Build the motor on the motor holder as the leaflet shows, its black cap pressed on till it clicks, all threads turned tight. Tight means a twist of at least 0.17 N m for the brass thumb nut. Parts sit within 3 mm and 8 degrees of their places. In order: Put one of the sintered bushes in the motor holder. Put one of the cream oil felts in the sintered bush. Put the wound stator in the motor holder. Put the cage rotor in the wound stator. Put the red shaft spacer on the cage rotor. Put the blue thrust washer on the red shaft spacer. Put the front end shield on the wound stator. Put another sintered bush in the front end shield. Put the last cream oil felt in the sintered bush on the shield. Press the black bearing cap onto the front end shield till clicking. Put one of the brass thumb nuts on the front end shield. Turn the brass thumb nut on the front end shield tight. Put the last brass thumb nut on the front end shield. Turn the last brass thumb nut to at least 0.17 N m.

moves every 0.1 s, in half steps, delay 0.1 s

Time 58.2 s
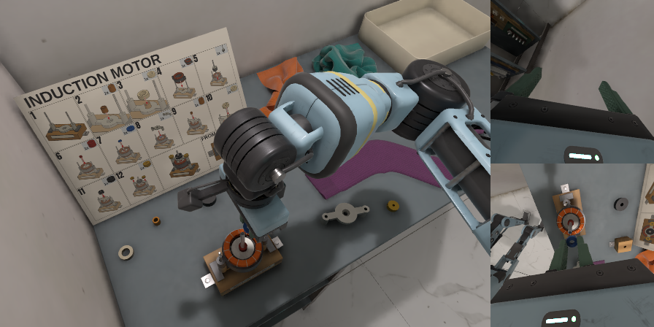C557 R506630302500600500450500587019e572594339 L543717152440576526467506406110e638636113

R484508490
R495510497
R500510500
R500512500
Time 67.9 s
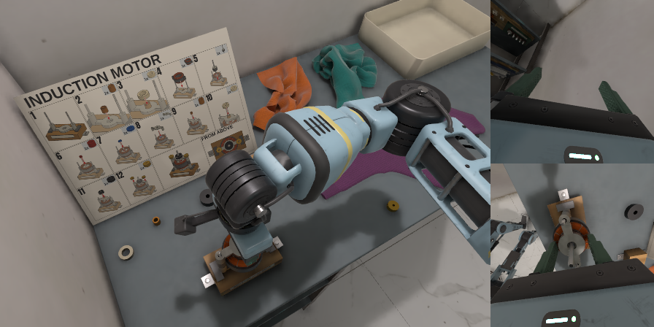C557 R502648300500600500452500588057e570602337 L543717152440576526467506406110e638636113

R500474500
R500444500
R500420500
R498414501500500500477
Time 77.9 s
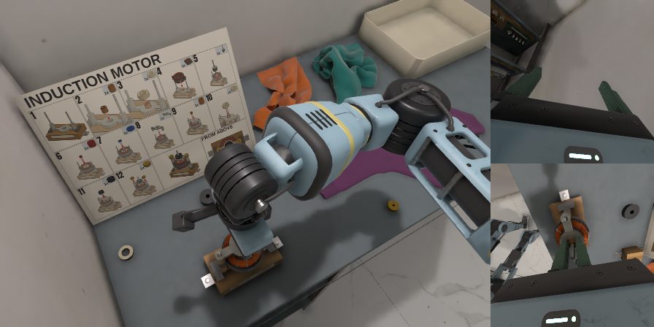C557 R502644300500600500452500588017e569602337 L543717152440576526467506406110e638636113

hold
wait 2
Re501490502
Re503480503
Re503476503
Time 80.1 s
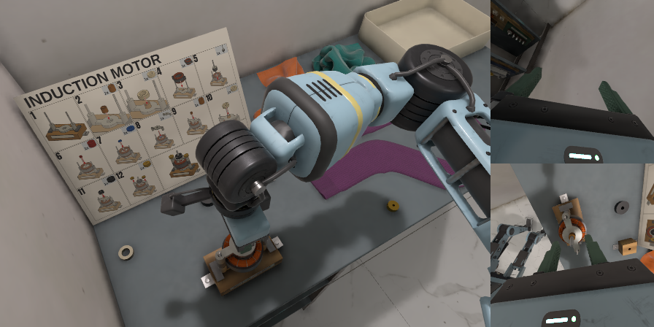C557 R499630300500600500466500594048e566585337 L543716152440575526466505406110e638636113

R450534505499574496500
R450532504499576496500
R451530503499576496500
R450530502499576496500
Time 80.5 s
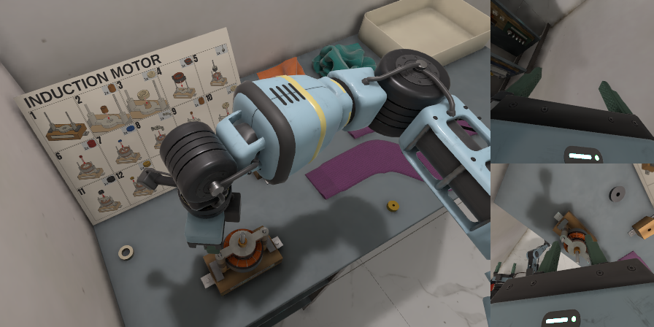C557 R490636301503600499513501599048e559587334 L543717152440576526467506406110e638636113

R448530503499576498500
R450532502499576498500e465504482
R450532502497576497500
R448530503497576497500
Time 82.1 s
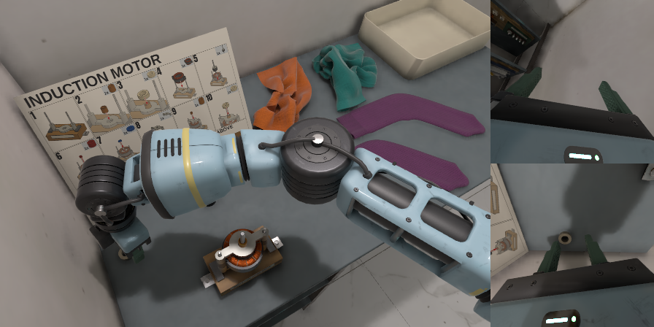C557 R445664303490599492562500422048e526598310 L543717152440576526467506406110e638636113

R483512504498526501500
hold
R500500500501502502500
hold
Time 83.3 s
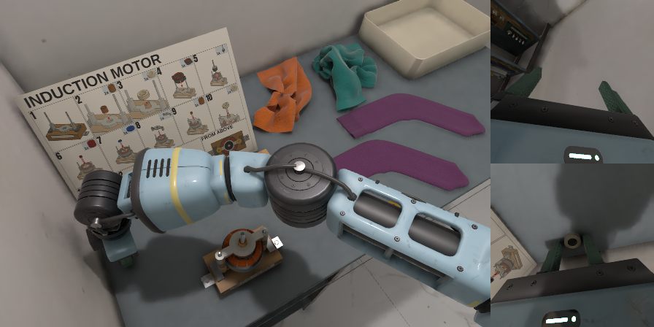C557 R441672304488599493548500412041e524603306 L543717152440576526467506406110e638636113

R500500500500500500485
hold
hold
hold
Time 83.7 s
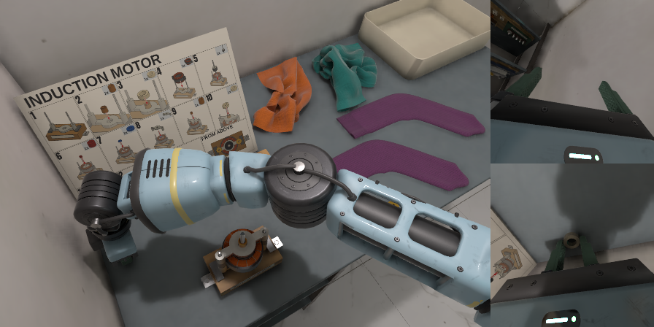C557 R441672304488599493548500413029e524603306 L543717152440576526467506406110e638636113

hold
hold
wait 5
R503470500500496500500
R508438501500490500500
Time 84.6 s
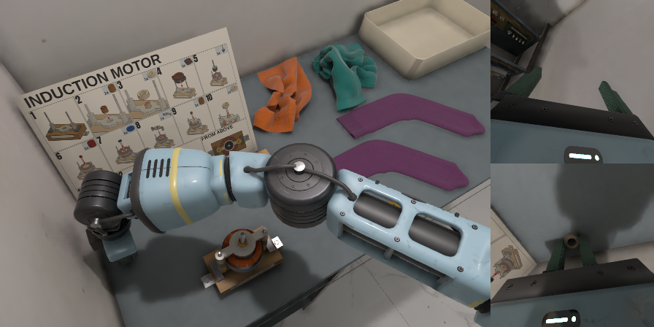C557 R441671304488599493549500413027e524603306 L543717152440576526467506406110e638636113

R520414502500484500500
R537412501500480500500
R559422496500474500500
R579442490500470497500
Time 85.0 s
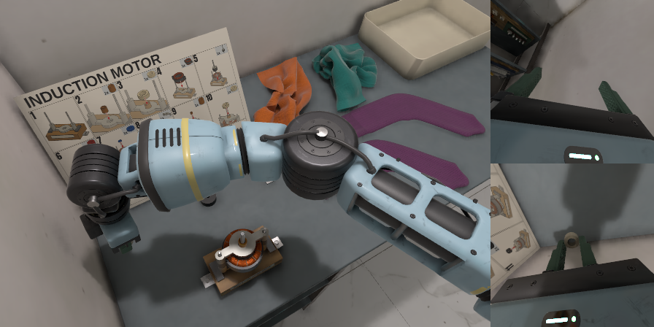C557 R447653304488599492559501420027e529595313 L543717152440576526467506406110e638636113

R591452486500472497500
R597454484500472500500
R598454485500474500500
R598454485499474498500e575480542
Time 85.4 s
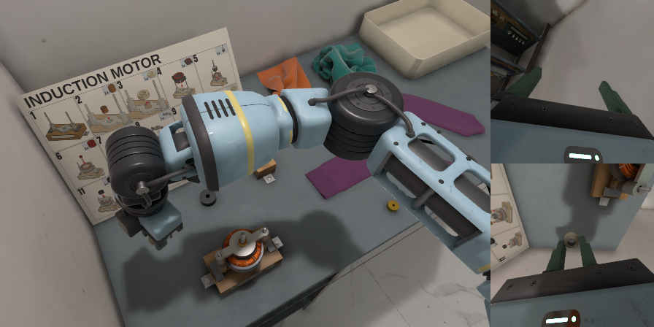C557 R466643302490599490575501434027e544590327 L543717152440576526467506406110e638636113

R597454484499474498500e573482536
R599454482499472498500e575486532
R600456484499472498500
R594458486499474498500
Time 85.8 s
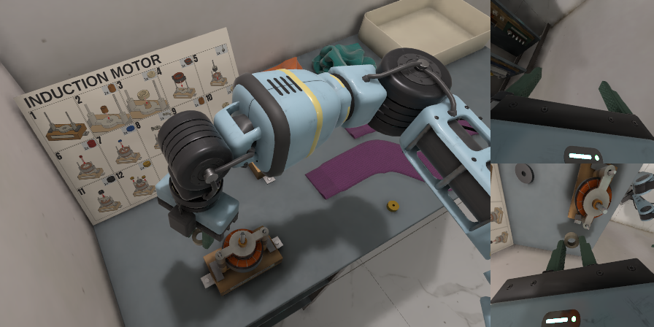C557 R487632298492599488587501450027e560586335 L543716152440576526466506406110e638636113

R571484486500478497500
R545504489499482498500
R521510494499488498500
hold
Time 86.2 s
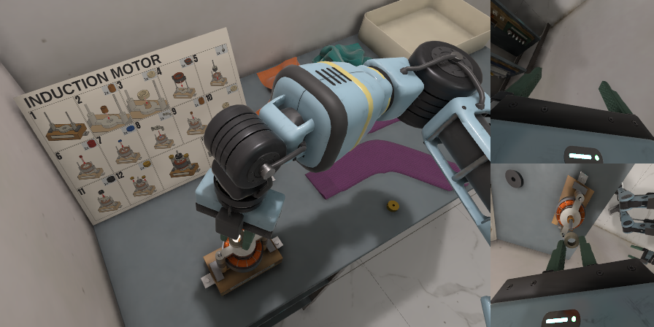C557 R501630296495599487593500464027e571586338 L543717152440576526467506406110e638636113

hold
R504512515
R508528527
R508544522
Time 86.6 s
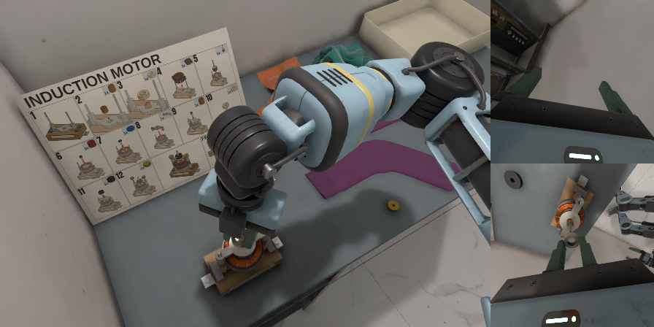C557 R502631298495599487593500464027e573586339 L543717152440576526467506406110e638636113

R502550509
R498536501
R500520500
R500514500
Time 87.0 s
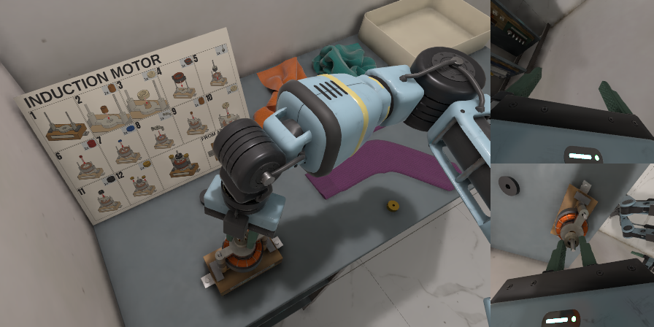C557 R502640300495599487594500465027e575589339 L543717152440576526467506406110e638636113

R500514500
hold
hold
hold
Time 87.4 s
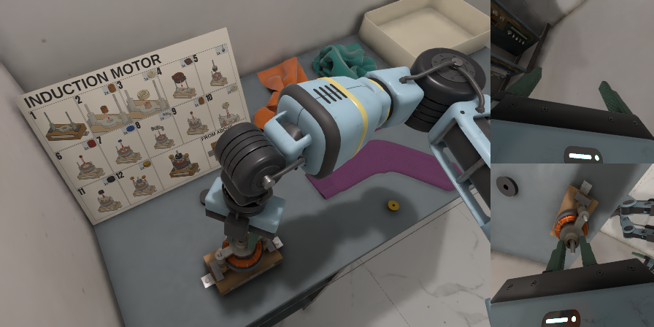C557 R502641300495599487593500465027e575590339 L543717152440576526467506406110e638636113

R497504500
hold
R497502500
R499502498
R500502497
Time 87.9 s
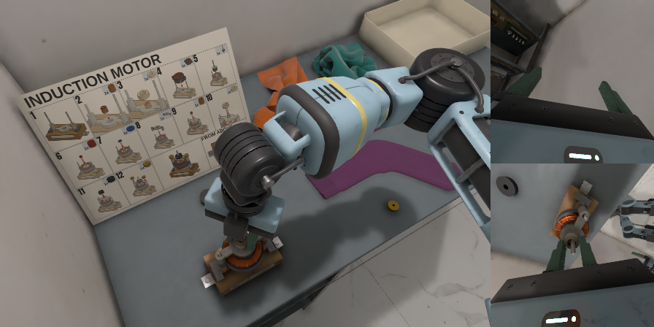C557 R502641300495599487594500465027e575590339 L543717152440576526467506406110e638636113

hold
R502502499
R501500502
hold
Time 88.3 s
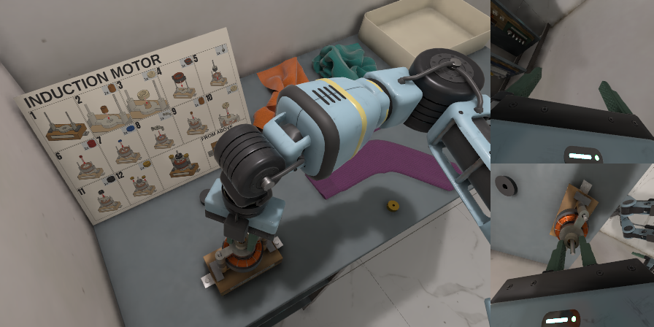C557 R502642299495599487593500465027e575590339 L543717152440576526467506406110e638636113

R500500503
hold
R497500503
R497500500
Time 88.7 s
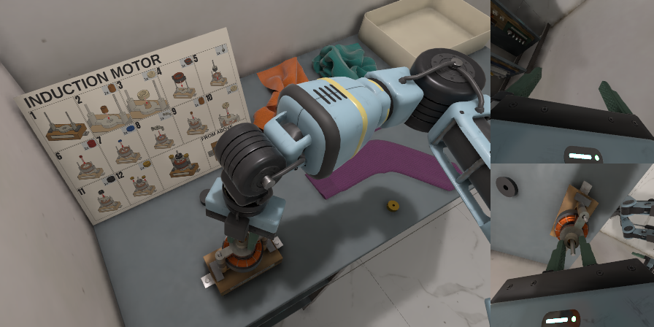C557 R502642300495599487593500465027e576590339 L543717152440576526467506406110e638636113

R496500498
R499500498
R502500499
R503502500
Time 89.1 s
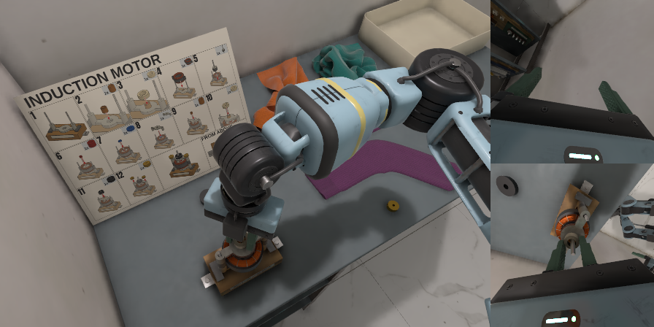C557 R502642300495599487593500465027e575590339 L543717152440576526467506406110e638636113

hold
R500502500500500500497
hold
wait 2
R500500500500500500505
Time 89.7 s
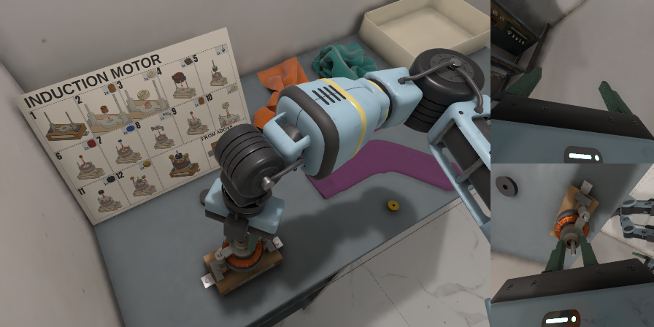C557 R502642300495599487593500464029e575590339 L543717152440576526467506406110e638636113

hold
hold
R500496500
R500494500500500500509
R500494500
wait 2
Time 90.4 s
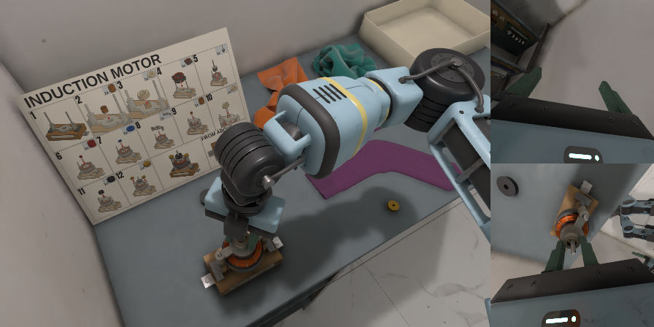C557 R502641300495599487593500464030e575590339 L543717152440576526467506406110e638636113

hold
hold
R500500500500500500504
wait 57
R502498499
hold
R500498497
R500502497
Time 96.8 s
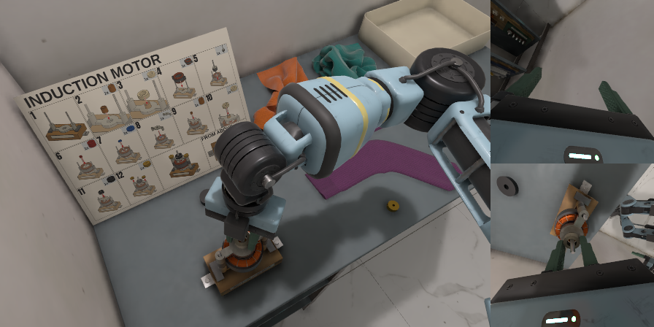C557 R502641300495599487593500464029e575590339 L543717152440576526467506406110e638636113

R502506499
R500508500
R500508500
hold
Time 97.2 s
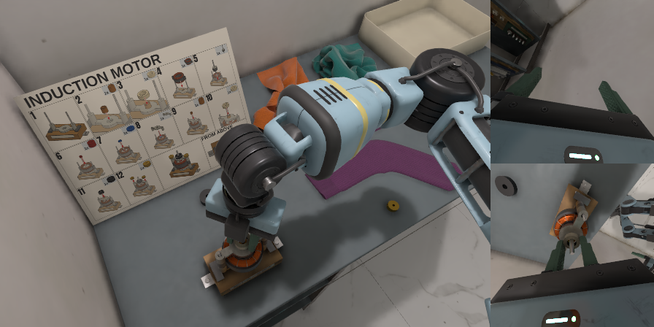C557 R503642299495599487593500464029e575590339 L543717152440576526467506406110e638636113

R500502500
hold
hold
R500506500
R500510500
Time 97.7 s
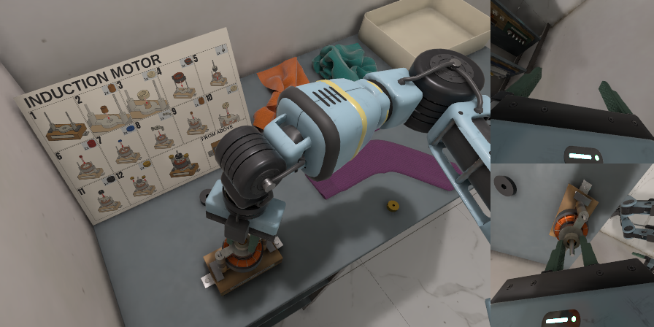C557 R502642299495599487593500464029e575590339 L543717152440576526467506406110e638636113

R500510500
R500504500500500500510
R500502500
hold
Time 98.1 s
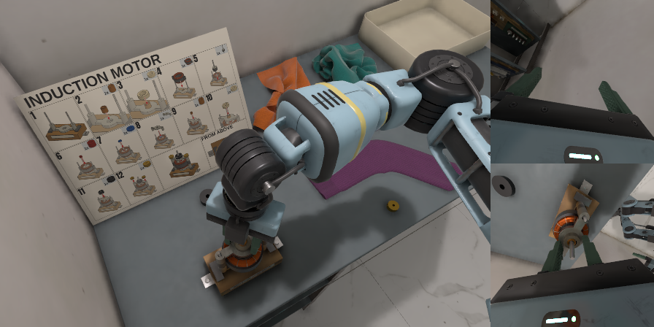C557 R503644299495599487593500464039e575590339 L543717152440576526467506406110e638636113

hold
R500500500
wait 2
R501472502
R502446506502500499517
R507442528504500499500
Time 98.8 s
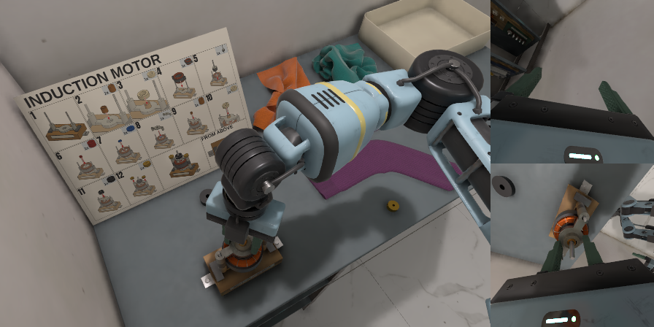C557 R503640300495599487593500464040e575589339 L543717152440576526467506406110e638636113

R513460551506500498500
R509502572506500498500e528492506
R502540583506500498500e522502502
R490560583506500498500
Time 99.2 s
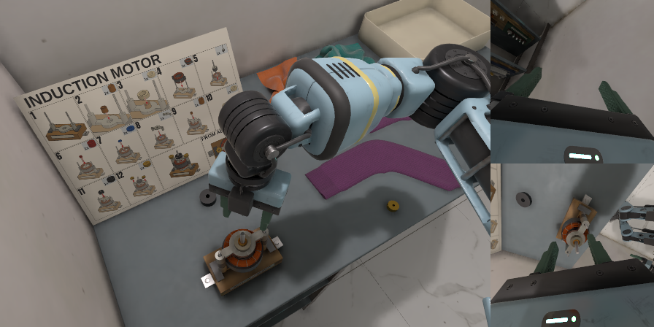C557 R504635309496599491593500464056e579588340 L543717152440576526467506406110e638636113

R477564577506500498500
R458564569507500497500
R445562562509500498500
R430560551507500499500
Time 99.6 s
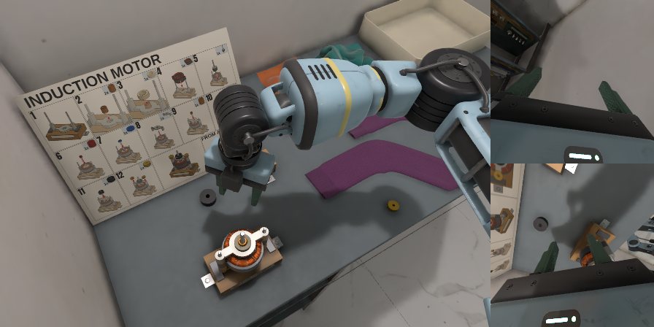C557 R500648326499600495593499465056e577590340 L543717152440576526467506406110e638636113

R427558540504500499500
R442556526504500499500
R462550513506500501500
R483528504
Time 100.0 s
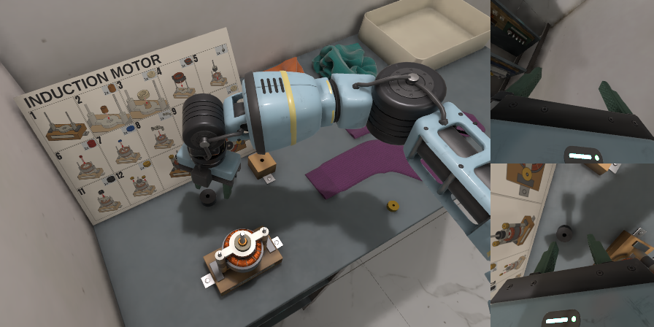C557 R486661335501600498594499465056e563594336 L543717152440576526467506406110e638636113

R494510499
R497500500
hold
R500502500500500500493
R498514501
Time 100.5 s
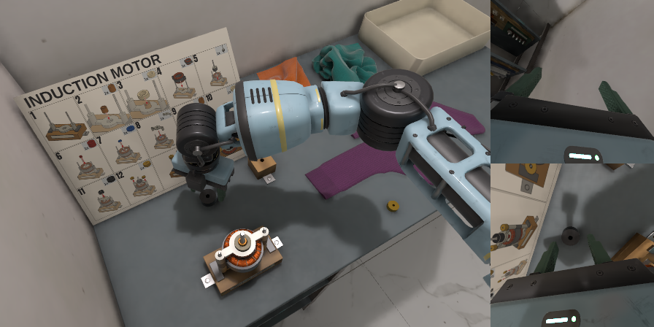C557 R484664336500600500594500465056e560595335 L543717152440576526467506406110e638636113

R495526504
R494530502
R497528503500502500500
R498520501
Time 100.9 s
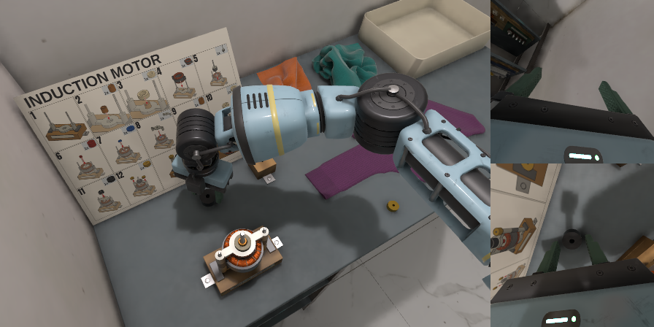C557 R483669336500600500594500465049e559597334 L543717152440576526467506406110e638636113

hold
R499502498
R500500500500500500475
hold
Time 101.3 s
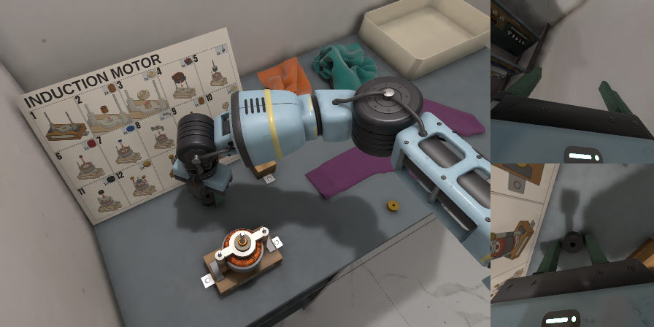C557 R483672336500600500593500464049e558598334 L543717152440576526467506406110e638636113

hold
hold
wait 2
R498470494e501482502
R495438481
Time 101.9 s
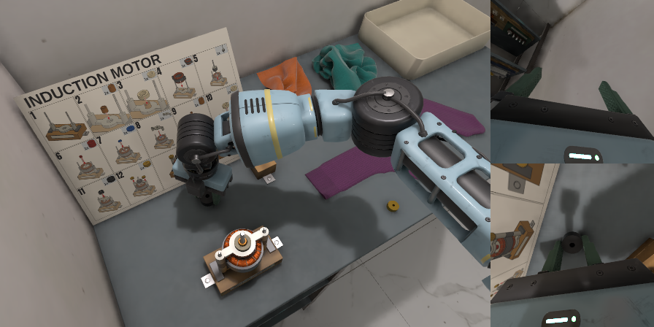C557 R483672336500600500593500464037e558598334 L543717152440576526467506406110e638636113

R491426453
R489430429
R493430418
R500428418
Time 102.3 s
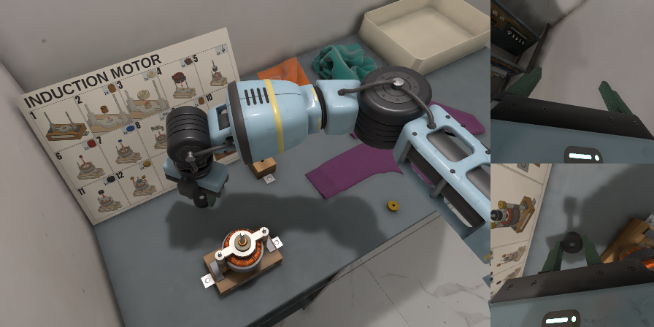C557 R481657327500600500593500464037e558593334 L543717152440576526467506406110e638636113

R514426422499498498500
R527426425
R539426430e514468504
R550428437e518472506
